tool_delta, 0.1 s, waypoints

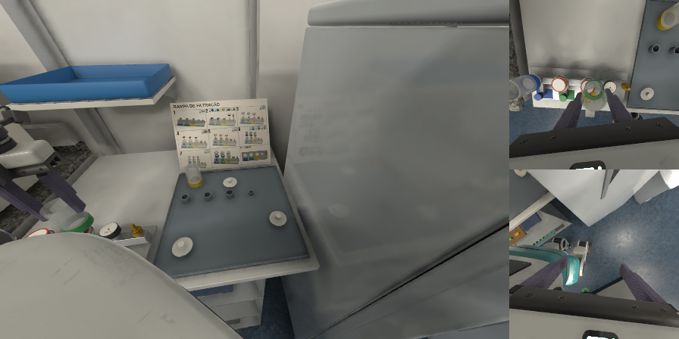R 255 193 -135, 0 100 0, 85 0 -52, 128. L -453 330 244, 1 100 0, 94 -1 35, 55. Base. Head 31 40. Camera 1372, 0 64 77, 100 0 0

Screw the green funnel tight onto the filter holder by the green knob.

R499501500 L511447499501500492490 B500500500 E498500
